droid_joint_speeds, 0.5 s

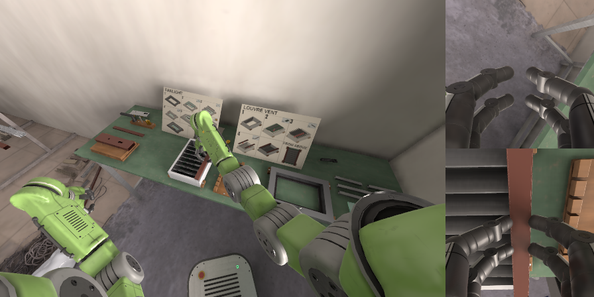R joints -19 32 33 39 131 132 -91, 613 -14 94, 0 -1 -100, -47 -88 1, 16, tips 18 -15 146, 18 17 146, -18 17 145, -18 -15 145. L joints 41 -17 61 79 138 123 -74, 439 502 129, 30 25 -92, 94 11 34, 13, tips 18 14 147, 18 -14 147, -18 -14 146, -18 15 146. Torso joints 751. Base. Camera 112 -11 744, 64 -12 -76, -18 -98 0

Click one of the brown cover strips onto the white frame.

[0.00, 0.03, -0.03, -0.02, 0.02, -0.02, 0.02, 0.99, 0.000, 0.000, 0.000, 0.000, 0.000, 0.000, 0.000, 0.000, 0.000, 0.000, 0.000, 0.000, 0.00, 0.01, 0.00, 0.00, 0.00, 0.00, 0.00, 0.91, 0.000, 0.000, 0.000, 0.000, 0.000, 0.000, 0.000, 0.000, 0.000, 0.000, 0.000, 0.000, 0.000, 0.000, 0.000, 0.000]
